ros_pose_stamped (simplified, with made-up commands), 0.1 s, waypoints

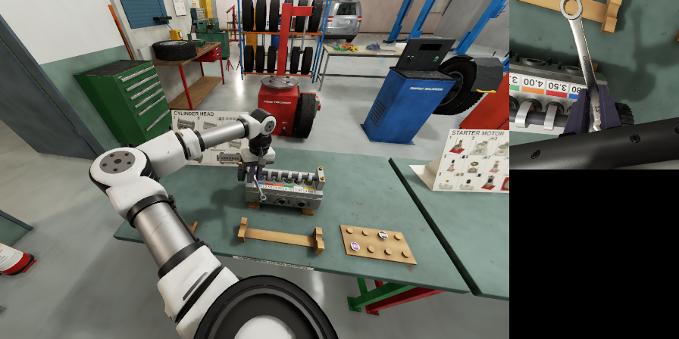R 697 74 998, -10 9 -99, -43 89 12, 14. Base. Camera 252 11 1471, 71 10 -69, 14 -99 0
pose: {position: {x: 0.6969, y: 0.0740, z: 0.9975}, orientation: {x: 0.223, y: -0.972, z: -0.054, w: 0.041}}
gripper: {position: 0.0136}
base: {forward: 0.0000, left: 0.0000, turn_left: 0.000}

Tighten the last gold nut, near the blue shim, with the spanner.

pose: {position: {x: 0.6953, y: 0.0746, z: 0.9963}, orientation: {x: 0.226, y: -0.974, z: -0.024, w: 0.027}}
gripper: {position: 0.0002}
base: {forward: -0.0001, left: 0.0004, turn_left: 0.000}
